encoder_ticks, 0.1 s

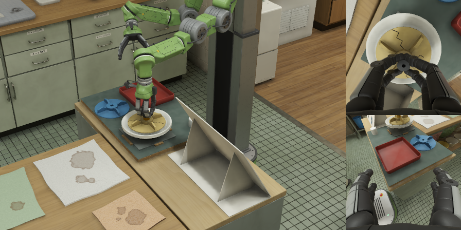R joints 21 -38 46 99 94 -118 61, 414 -107 139, 36 72 -59, 88 -48 -5, 126, tips 18 -74 147, 18 74 147, -18 74 147, -18 -74 147. L joints 16 34 46 15 39 -116 57, 634 353 123, 0 0 -100, -82 -57 0, 0, tips 19 6 145, 18 -5 146, -18 -9 145, -18 9 145. Torso joints 737. Base. Camera 1586 1968 1353, -47 -69 -55, -83 56 0
2286,1618,2572,3180,3118,702,2743,126,18,-74,147,18,74,147,-18,74,147,-18,-74,147,2227,2431,2570,2218,2487,729,2701,0,19,6,145,18,-5,146,-18,-9,145,-18,9,145,737,0,0,2048

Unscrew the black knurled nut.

2287,1615,2575,3173,3115,707,2733,126,18,-74,147,18,74,147,-18,74,147,-18,-74,147,2227,2429,2567,2226,2490,725,3055,0,18,-4,140,18,14,136,-18,7,138,-18,-6,138,740,0,0,2048
